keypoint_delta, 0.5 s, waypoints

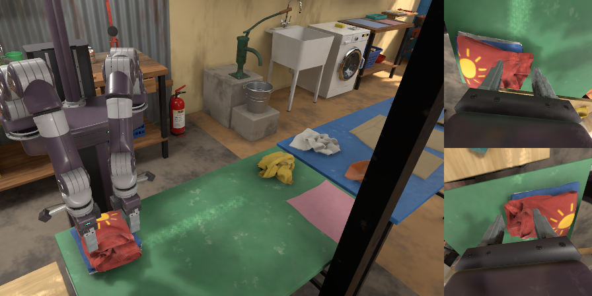R -352 764 641, 0 100 0, -60 0 80, 60. L -246 760 716, 0 100 -1, 60 -1 -80, 60. Base. Camera 1709, 3 55 84, 100 -6 0

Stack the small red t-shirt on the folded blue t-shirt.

R485543522497500507503500496 L492548504496501504503500495 B500500500
